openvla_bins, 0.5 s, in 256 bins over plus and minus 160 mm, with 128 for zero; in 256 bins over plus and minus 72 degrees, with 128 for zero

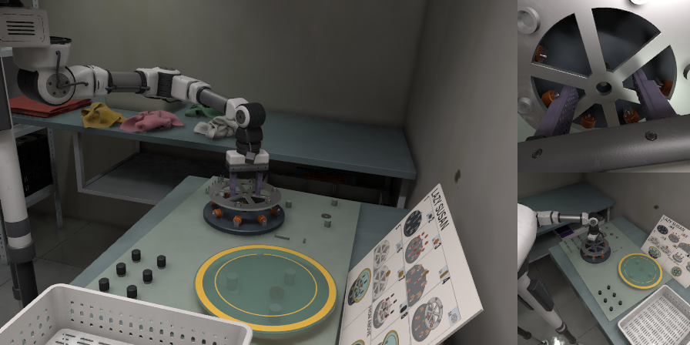R -38 57 1205, -7 93 35, -95 5 -32, 62. Base. Camera 579, 7 -93 -36

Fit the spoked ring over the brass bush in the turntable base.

128 124 127 128 128 128 52 128 128 128
